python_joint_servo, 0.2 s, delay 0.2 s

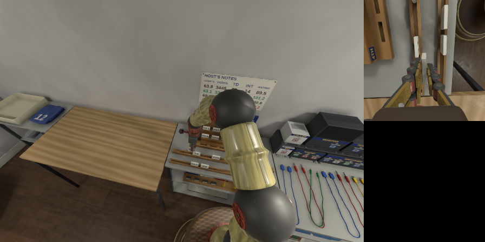R joints -8 18 36 93 0 33 114, 565 73 140, 0 0 -100, -96 29 0, 9. Torso joints 281. Base. Camera 55 187 991, 67 -5 -74, -8 -100 0
arm.servo_j([-0.132, 0.318, 0.620, 1.626, 0.004, 0.572, 1.997])
arm.gripper.move(0.009)
torso.move(0.281)
base.move(0.000, 0.000, 0.000)

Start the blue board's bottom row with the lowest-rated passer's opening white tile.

arm.servo_j([-0.004, 0.463, 0.588, 1.476, -0.010, 0.597, 1.880])
arm.gripper.move(0.000)
